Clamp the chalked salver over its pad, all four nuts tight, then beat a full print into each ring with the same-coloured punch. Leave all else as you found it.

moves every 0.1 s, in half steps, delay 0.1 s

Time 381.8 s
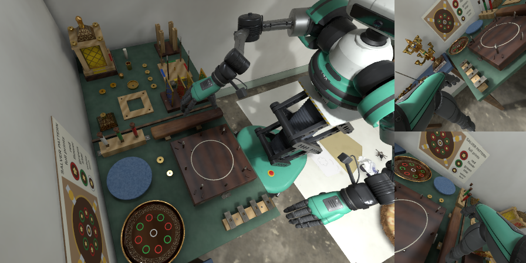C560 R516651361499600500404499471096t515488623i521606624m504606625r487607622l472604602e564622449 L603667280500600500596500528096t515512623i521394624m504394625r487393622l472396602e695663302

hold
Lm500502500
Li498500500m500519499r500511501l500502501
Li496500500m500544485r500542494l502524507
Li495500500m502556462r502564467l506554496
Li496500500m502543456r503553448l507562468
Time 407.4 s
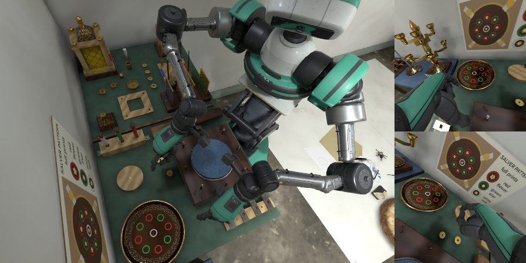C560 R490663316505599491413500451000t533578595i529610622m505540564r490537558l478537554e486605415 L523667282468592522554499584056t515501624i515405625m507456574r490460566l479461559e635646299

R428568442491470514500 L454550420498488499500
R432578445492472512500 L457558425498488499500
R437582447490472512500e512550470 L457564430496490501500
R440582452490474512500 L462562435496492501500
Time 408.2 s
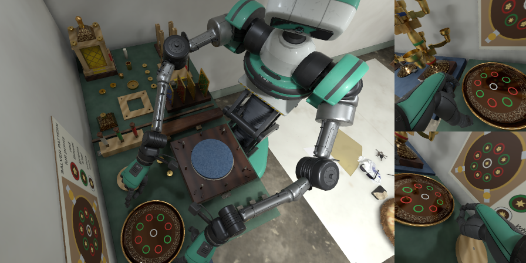C560 R463691293495598481440482422000t533578595i529610622m505540564r490537558l478537554e491624404 L506688252467593517543499590056t515501624i515405625m507456574r490460566l479461559e610648303

L499504496
hold
hold
hold
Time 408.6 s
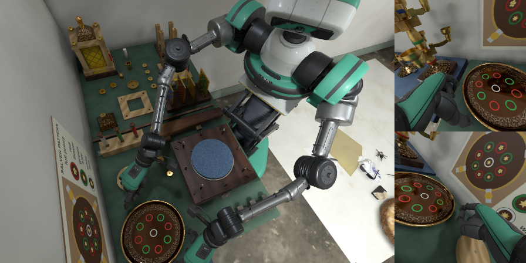C560 R462692292493598479441480422000t533578595i529610622m505540564r490537558l478537554e493626402 L505689251466593516542500591056t515501624i515405625m507456574r490460566l479461559e609648304

R500500500
R500506500 L500506500
R502518501 L501518498
R504530501 L499532496
R504538499 L498542493
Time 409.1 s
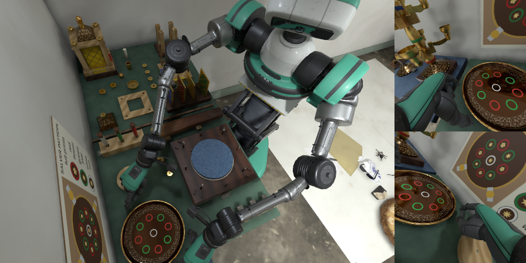C560 R462694292493598480441480422000t533578595i529610622m505540564r490537558l478537554e493627402 L505691251466593516542500591056t515501624i515405625m507456574r490460566l479461559e609648304

R507534498 L495538494
R511520493 L489526501
R514506490 L486510506
R516500490 L485506508
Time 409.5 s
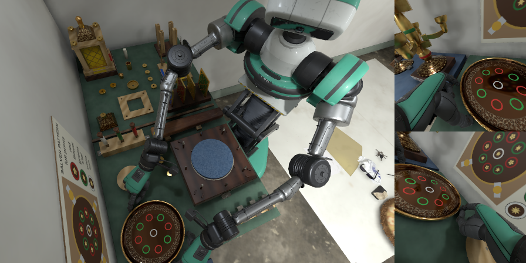C560 R464700291494598479441480422000t533578595i529610622m505540564r490537558l478537554e495631401 L503697250466593516542500591057t515502624i515404625m507456574r490460566l479461559e606650306

R516500490e508494488 L482506509
R517500486 L480506510
R514500488 L482506511t504498501
Ri505500500 Lt506498501
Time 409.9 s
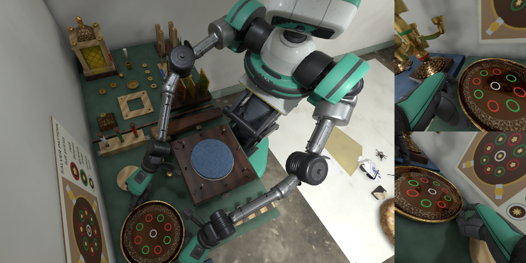C560 R466700290493598480440479422000t533578595i524610622m505540564r490537558l478537554e497630398 L502697251466593516542500591059t511503623i513403625m507456574r490460566l479461559e603649307

R511500493i507500500 L488506511t507497501i503504501
Ri508499500 Lt508496501i504505501
Ri509499500 Lt509496502
Ri510499500 Lt510495502i505506502
R513498493 L489504509t511495502i505507502
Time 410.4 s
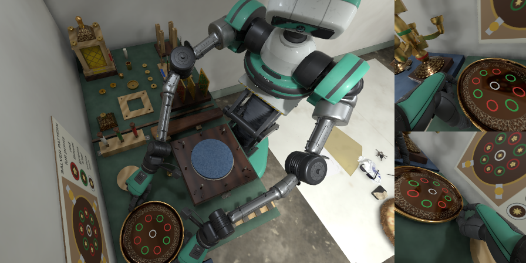C560 R466700290493598479439479423000t533578595i523610621m505540564r490537558l478537554e497631398 L501697251466593516541499591060t511504624i513401624m507456574r490460566l479461559e602648307

R513492493i510498500 L489498509i505508502
R513482493i511498500 L488490511t508497501i503507502
R513472493 L488478513499502502500t504494501i501510502m500500499r500500499l500500499
R514464496500492500500i510499499 L488462513t503490501i501513502m500500497r500500497l501500497
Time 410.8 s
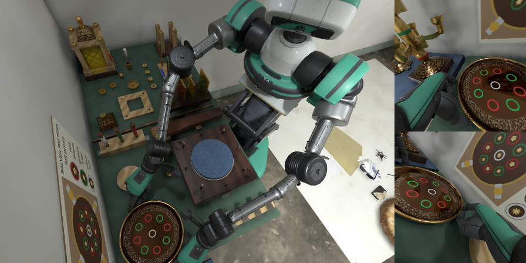C560 R465699290493598480439480424000t533578595i525610621m505540564r490537558l478537554e496630398 L501697251467593516541499591060t512504624i514402625m507456574r490460566l479461559e602648307

R515456499i510499499 L487452515t503487502i502515502
R515452500i511499499 L486450517i503516502m500500497r500500497e503484490
R513454500 L488452517t506489502i504514502m500500497r500500497l501499497
R513462498i512500500 L487456515t506491501i504513502m500500497
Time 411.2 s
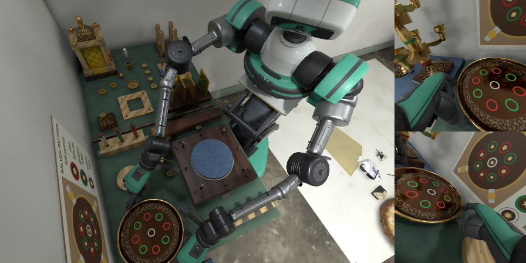C560 R465692291493598480439480423000t533578595i526609621m505540564r490537558l478537554e494626401 L501690252467593516541499591056t509501624i511403625m507456571r490460563l479461557e603646305

R514470496 L487466515t506493501m500500497r500500497
R514480496i512499500 L487478515i504511502m500500497r500499497l500500498
Lt506494501i504510502m500500497l500500498
R517494493 Lt506495501i504509502m500500497r500499498
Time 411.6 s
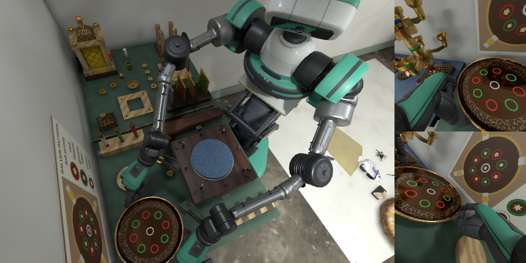C560 R464687292493598480439480424000t533578595i528609622m505540564r490537558l478537554e492623403 L500685252467593516541499591055t509500624i511404625m507456567r490460559l479460554e604645304

Ri511500499 Lt507496501i504508502m500499498r499499499l500499499
Lt507497501i504508502m500499500l500499500
R519492493i511501499 L491488514i504507502m500500501r500499501l500499501
R522488497 L493484515i504508502m500500502
R529480503497494501500i511501498 L496478518499506502500t507496501i504509502
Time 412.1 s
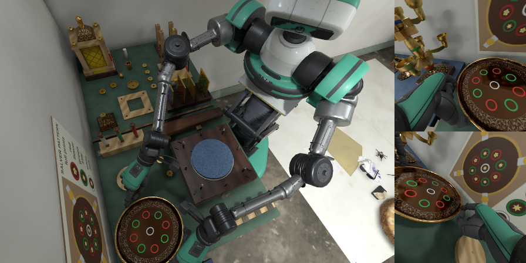C560 R464686292493598481439480424000t533578595i529609622m505540564r490537558l478537554e492623403 L500685252467593516541499591056t508500624i511403625m507455565r490458558l479459553e604645304

R535472509497496501500i511501498e488476513 L499470523499508502500t506495501i504511502m499500500
R541462515500498500500 L504460528499510502500m500500499r500500499l500500499
R550452522500500500500 L510450535501512503500m500500498
R559446531500502500500 L516446541501514503500i504509502
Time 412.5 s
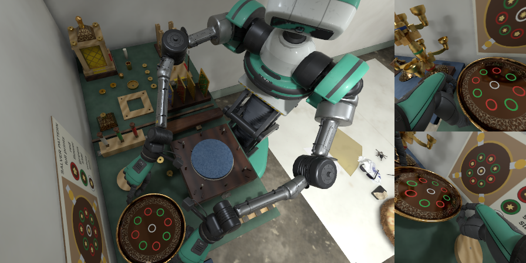C560 R467682295492598480436480425000t533578595i529610621m505540564r490537558l478537554e490619406 L502680254468593516544500590056t508500624i511403625m506456566r490458559l479459553e607644303

R569446541500506500500 L521444547501516503500t506496501
R577454548500508500500e485468533 L527452553499520502500t506497501i504508502m500500501
R584466554499508502500i511500499e488470530 L530464558499522502500r499500501l500500501
R587480557499508502500e492474525 L533480561501522503500t507498501m500500502
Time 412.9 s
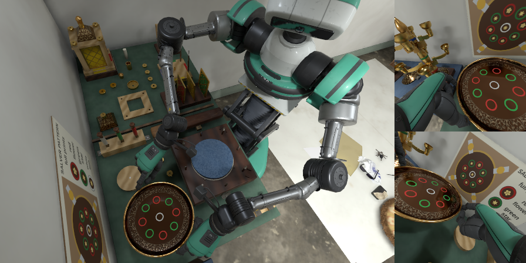C560 R477673304491598481429480432000t533578595i529610621m505540564r490537558l478537554e486613414 L508671261469593519551500586056t508500624i511402624m506456564r490458558l478459552e615644300

R589488558502508501500 L534488563501524503500t507497501
R589492558502510501500 L534492565501524503500
R589496558502510501500 L534494565502524501500i504510502
R587496557502510501500e501494496 L534496565502524501500l501500500e549498497
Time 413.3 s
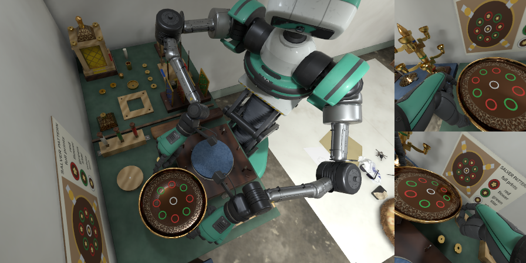C560 R492671318488598482421479442000t533578595i528610621m505540564r490537558l478537554e484610418 L517669271471593522562500579056t508500624i511402624m506456566r489458559l478459553e627646299

R587496557502508501500e506488489 L534496565502524501500m500500499
R587494555502508501500i512499499 L533496567501524503500
R586494554502510501500 L533496567501526503500
R586496554500510500500 L533498569502526501500i504509502
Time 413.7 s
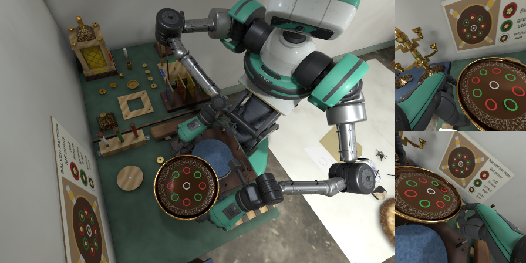C560 R507671331486598484414480453000t533578595i528610621m505540564r490537558l478537554e485609417 L525669281475593526571500570056t508500624i511402624m506456566r489458559l478459553e637645299

R584496552500510500500e518502462 L533496569502524501500m500500501
R582496551502510501500e523484455 L534496572502524501500i504509502
R583494549502508501500e533458448 L534498572502524501500t507498501
R580494546501508503500e541446444 L533500569502524501500i504509502m500500501l500501501
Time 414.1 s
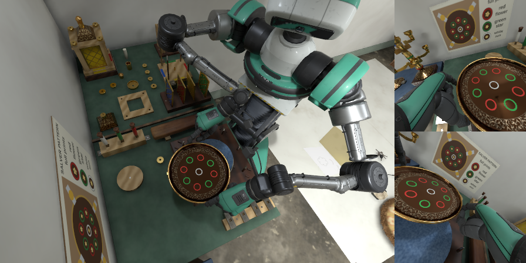C560 R522671344484598486408480465000t533578595i528609622m505540564r490537558l478537554e488610410 L533668292478593529580500560056t508499624i511401624m506456566r489458559l478459553e646644300

R573492542501508503500i514500498e550446442 L529496566501522503500i504509502r500501501
R562498535502506501500e547450452 L525500560502520501500t507499501
R548502526502502501500e539466462 L519506552504516501500
R534504513500498500500 L511508539502514501500
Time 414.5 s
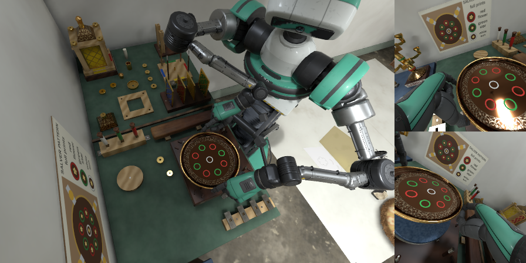C560 R535671354482598488405480476000t533578595i527609621m505540564r490537558l478537554e496601400 L541669301482593531587500550057t508499624i511401624m506456567r490459560l478460554e654642301

R518510502i515499499 L505514529502510501500
R506506494 L498508520t507497501i504511502
R503502490i515499499 Lt507496501r500499499l501499499
Lm500500499
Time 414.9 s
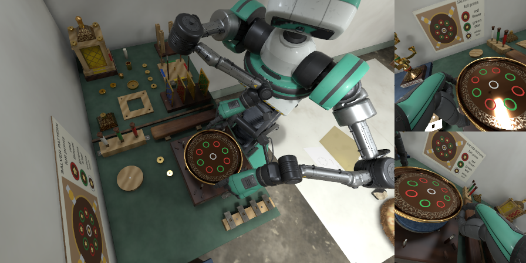C560 R539673357482598488404480478000t533578595i528609621m505540564r490537558l478537554e500600396 L542671304483593532588500547057t508500624i511400624m506456567r490459560l478460554e656641302

R505496491i516500499 Lt507497501i504510503
Lt507499501i504509503m500501500
R506496494i516500498 L500500521m500500501r500500501l501501501
R509498497i516501498 L502500526t507502500i504507502m500501504r500500502l500500502
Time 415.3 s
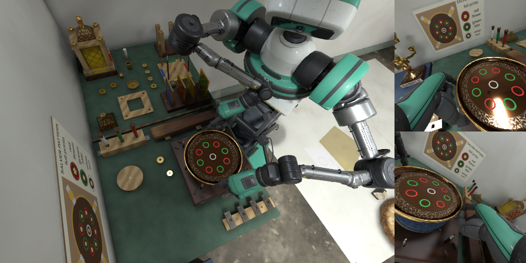C560 R539674357482598488404480478000t533578595i528610622m505540564r490537558l478537554e500600396 L542671304483593532589500547057t508499624i511399624m506456566r490458559l479459553e656641302

R512500502 L505502531t507504500i504505502m500500506r500502506l501502503
R515502505i516500498e513484492 L508504534t507504500i504504502m500500506l501502503
R513506504i515499498 L507510532t508503501i505507503m500500504r500501504l501502503
R511512499i514499498 L504516527t509502501i506510504m500500502r500500502l500500502
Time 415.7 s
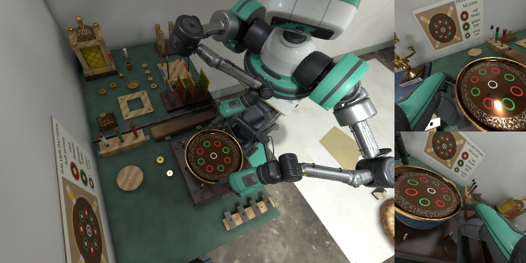C560 R540674359482598489404480478000t533578595i529609622m505540564r490537558l478537554e500600395 L543671306483593533588500547061t509502624i510396623m506457571r490459563l479460556e658641303

R506518495i514502497 L502522521t511501501i507513504
R502522492 L498526518t509499501i506512504l500499502
R503522490i515504496 L496526518t506493502i505514504m500500499r500500499l500500501
R503524490 L496526518t505488502i505516504m500500497r500500497l500499498
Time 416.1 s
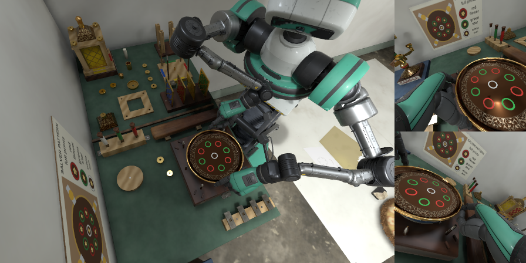C560 R541678361482598489404480478000t533578595i529608622m505540564r490537558l478537554e502602393 L545675308483593533589500547066t511506624i510395623m506457574r490460566l479461558e660641303

R505522491i514503497 L498524518t505486502i505518504l501500497
R505524491 L498524518m500500497r500500497
R505526491t500496505 L496520518t505490501m500500497r500500497l501499498
R506524487t500496506 L497514516t505493501i505515504m500500497l501500498
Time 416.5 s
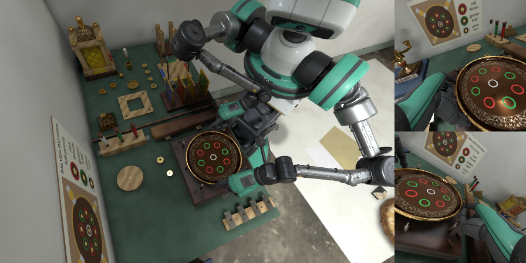C560 R541682361482598487404480479000t532584587i530611621m505540564r490537558l478537554e502604393 L545681308483593533588500547059t510501625i510397623m506456571r490460563l479461557e660643304

R505522491t501493509i513500498 L498508512t505496501i505513504m500500497r500500497l500500498
R503518497t501491511e509498492 L501504504t505498501i505512503m500500497l500500498
R501516503t501489513i512499499 L505500497t505499501i505510503r500499498
R499506508t501490510 L509500490t504499501m500499500r500498500l500499500
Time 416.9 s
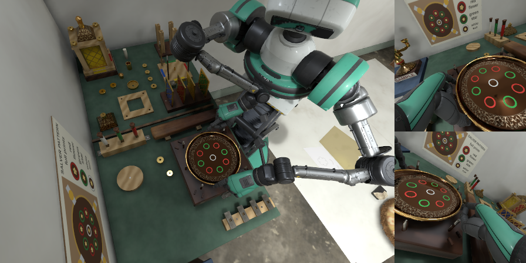C560 R541685362483598486404481479000t532584588i532612620m505540564r490537558l478537554e502605393 L545683308483593533589500546059t511501625i511397623m506456567r490460560l479460554e660643304

R498498514503494503500t501491508 L510498488t503500500i504507502m500500502r500499501l500500501
R497498516t501496503i506500499 L511498487i502504501m500500503r500500502l500500502
R498498512t500502498i502500500 L507498490t501504499i501499500m500500506r500500502
Rt500505495i499501500 L504500493m500500506r500500502l500500502
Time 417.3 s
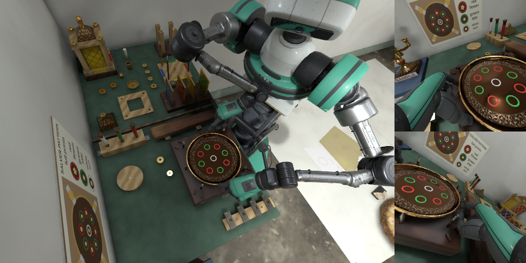C560 R541686364483598488405480476000t533572600i540609620m505540564r490537558l478537554e501605393 L547683305483593534589500545055t515500625i515405626m506456568r490459560l478460555e662642304

Ri495500501 Lt500503500r500500502
Ri491500501 Lr500500502l500500502
Rt500501499i491500501 Lr500500502
Lr500500502l500500502
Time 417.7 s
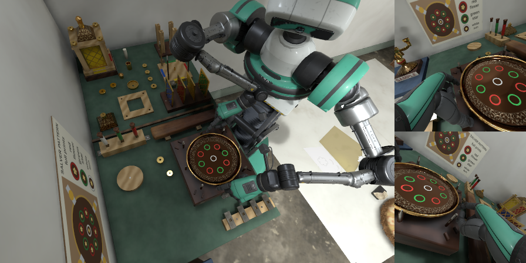C560 R540686365482598488405480475000t533577595i535610621m505540564r490537558l478537554e501604393 L547683304483593534589500545060t515504625i515403626m506456574r490459563l478460557e662642305

Lr500500502
R500494500e491512508 L500492500e499494502
R499478502e478532522 L501478503r500501501l501501501e500490506
R499460502499500502500e474536536 L501458503r500501501e498484512
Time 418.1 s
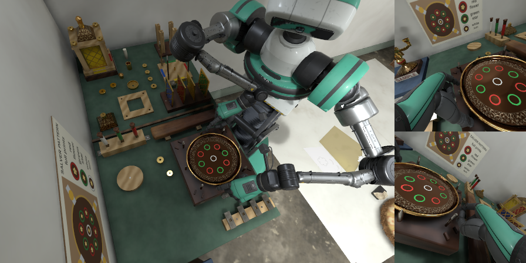C560 R541685365482598488405480475000t533578595i529610621m505540564r490537558l478537554e501605393 L547683304483593534589500545060t515504625i515403626m506456574r490459565l478460559e662641305

R499450504e485510535 L501448503e497478516
R499444502e497476530 L500442500e495472515
R500450500e501462523 L501450503e495472515
R500458500e502468521 L500460500e495476515
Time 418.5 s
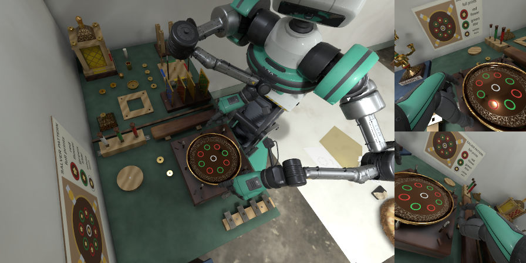C560 R540675365482598488406479475000t533578595i529610621m505540564r490537558l478537554e497607400 L547672305483593533590500545060t515504625i515403626m506456574r490460566l479461559e661637307

R500472500501500498500e503472518 L500476500e496480518
Le496494513
R500500500
R500504500
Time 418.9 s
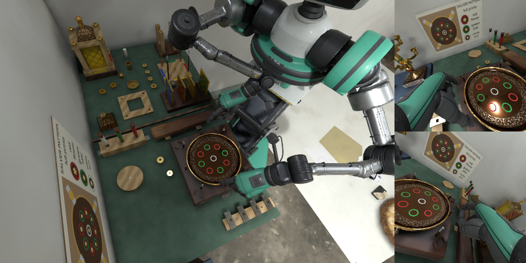C560 R540669365482598488405480475000t533578595i529610621m505540564r490537558l478537554e498601404 L547666304483593533589500545060t515504625i515403626m506456574r490460566l479461559e661633310

L499498497
hold
R497498501 L500496500500498500500t500503500i500496500
R487494500501498498500e495476509 L501492496499492497500t500506499i500493499
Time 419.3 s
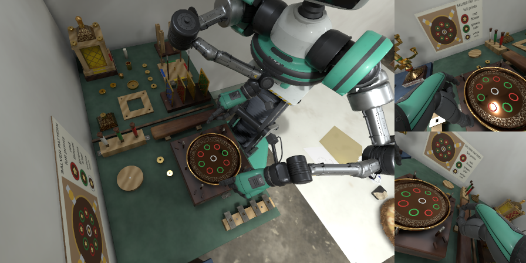C560 R540669365482598488405480475000t533578595i529610621m505540564r490537558l478537554e498601404 L547667304483593534589500545060t515504625i515403626m506456574r490460566l479461559e661634310

R471490497503494499500e488448519 L502490488497482495500
R444482493506488495500e470436554 L500494475497464491500
R421474492508484494500 L499498464496448486500
R402470492509480492500i499500500 L498498460495436484500
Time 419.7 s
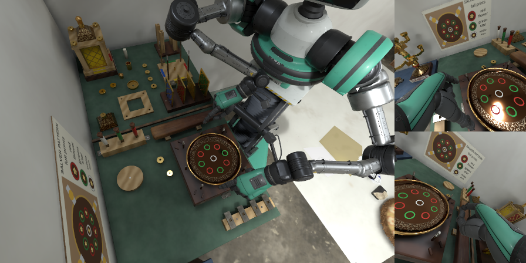C560 R535668364484598489406481470000t533578595i529610621m505540564r490537558l478537554e495593408 L547666301482594530583498556069t515510624i515396624m506456574r490460566l479461559e660633310

R395468494509480492500 L497498457493432481500
R393470500509484492500 L497498455491430481500
R394472508506488494500 L498498453491430481500
R394476517506492494500 L498498453493430481500
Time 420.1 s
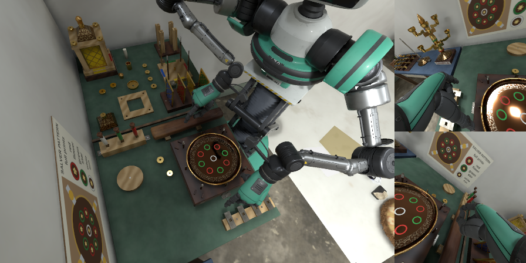C560 R514662363491599494410489457000t533578595i529610621m505540564r490537558l478537554e486585433 L547666292483597518548492587069t515510624i515396624m506456574r490460566l479461559e651636309

R395478526504496495500 L497502455494430479500
R397480532504500495500 L497514455494430479500
R398480537503504497500 L497530457492432479500
R399482539503506497500e512510573 L498556461493438481500
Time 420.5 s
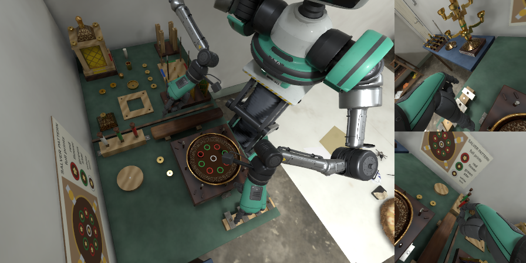C560 R496658366494600497412494454000t533578595i528610621m505540564r490537558l478537554e485586456 L547666283488599508507492600069t515510624i515396624m506456574r490460566l479461559e634639309

R402482538502506494500e515508566 L498576468494448486500
R406484537502506494500e514510555 L499570477495466490500
R413486535e513510544 L500550485498480493500
R435486528503504499500e509506526 L500522494
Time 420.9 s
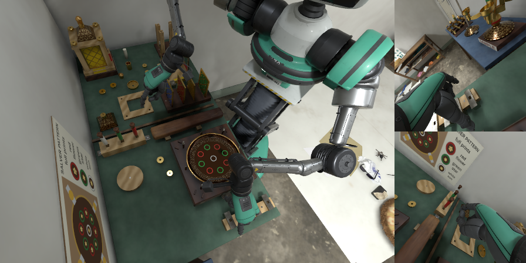C560 R473654375499600499410498457000t533578595i528610621m505540564r490537558l478537554e487588470 L546680274498600501464498593069t515510624i515396624m506456574r490460566l479461559e622642312

R459490516
R481494507
R495498503500500500500
hold
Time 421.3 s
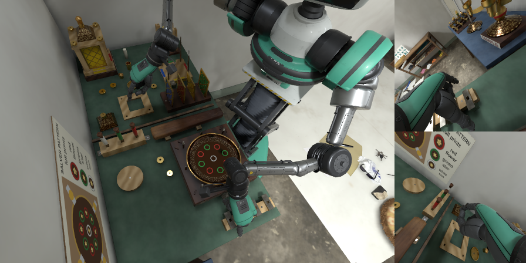C560 R462652379499600500409500459000t533578595i528610621m505540564r490537558l478537554e488589474 L546683274500600501461499592069t515510624i515396624m506456574r490460566l479461559e620643313

hold
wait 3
R503498499
hold
hold
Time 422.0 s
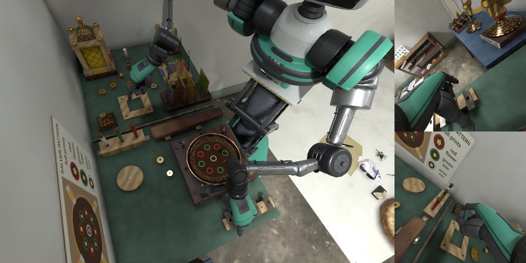C560 R463652379500600500409500459000t533578595i528610621m505540564r490537558l478537554e488589474 L546683274500600501461499592069t515510624i515396624m506456574r490460566l479461559e620643313

hold
L499512496498498499500t500493501i500505501
L496526492t500487501i500511501
L498534493t500487501i500512501
L499532496t500490500i500512500
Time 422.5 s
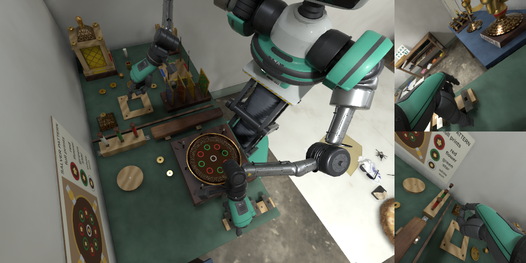C560 R463652379500600500409500459000t533578595i528610621m505540564r490537558l478537554e488589474 L546685273500600500460500592060t515504625i515402626m506456574r490460566l479461559e619643313

L501526498t500491500i500511500
L500516500t500491500i500511500
L499508502t500490500i500510500
Li500504500
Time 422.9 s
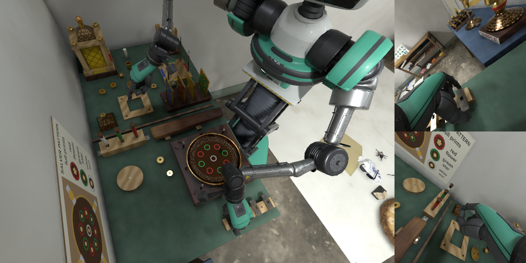C560 R463652379500600500409500459000t533578595i528610621m505540564r490537558l478537554e488589474 L546691272500600500460500592038t515490625i515418626m506456574r490460566l479461559e619645314

Lt500500499i500504500
Lt501490499i501514498m500500498r500499498l500500498
Lt501481497i502524496m500500497r500500497
Lt501475497i502525495m500500497l501500497
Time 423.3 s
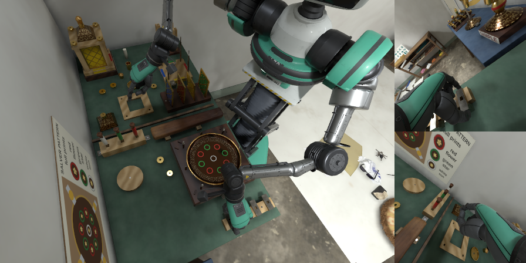C560 R463652379500600500409500459000t533578595i528610621m505540564r490537558l478537554e488589474 L546691272500600500460500592036t515489624i515421625m506456573r490460565l479461558e619645315

Lt502472495i503527494m500500497r500500497
Li503526494m500500497r500500497l501499497
Lt502474496i503525495m500500497
L501498498t501476496i502524495m500500497r500500497l500500498
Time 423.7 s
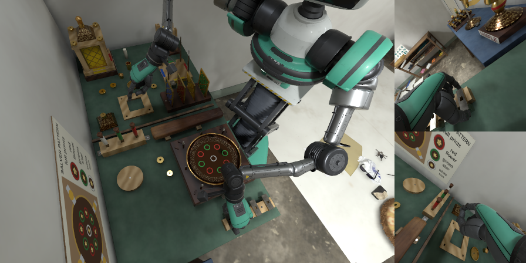C560 R463652379500600500409500459000t533578595i528610621m505540564r490537558l478537554e488589474 L546691272500600500460500592035t515488624i516422625m506456569r491460561l479460555e619645315

Lt501477497i501523496m500500497l500500498
Lt501479497i501521496m500500497r499500497l500500498
Lt501480497i502520496m500500497l500499498
L502498501t501481498i503519497m500500497r500499498
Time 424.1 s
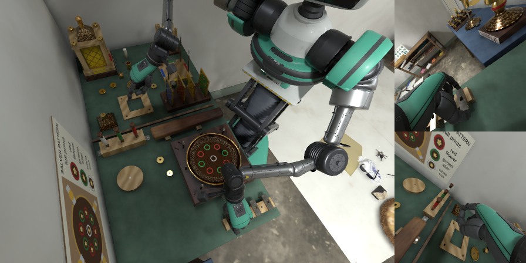C560 R463652379500600500409500459000t533578595i528610621m505540564r490537558l478537554e488589474 L546691272500600500460500592035t515489625i514422625m506456566r491460559l479460553e619645315

Lt501482498i503518497m500499498l500499499
Li502518497l500499499
Lt501481498r499499499
L500498500t501480497i501519496
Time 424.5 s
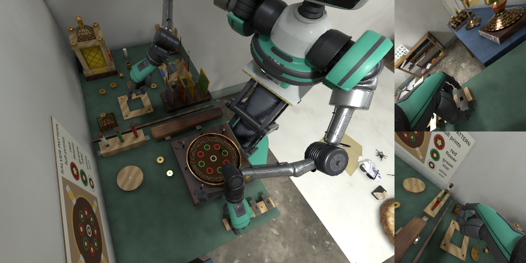C560 R463652379500600500409500459000t533578595i528610621m505540564r490537558l478537554e488589474 L546691272500600500460500592036t515489625i516422626m506455563r491459557l478459551e619645315

L500490500
L500476500r500498499
L500456500e502482488
L501438503500502500500
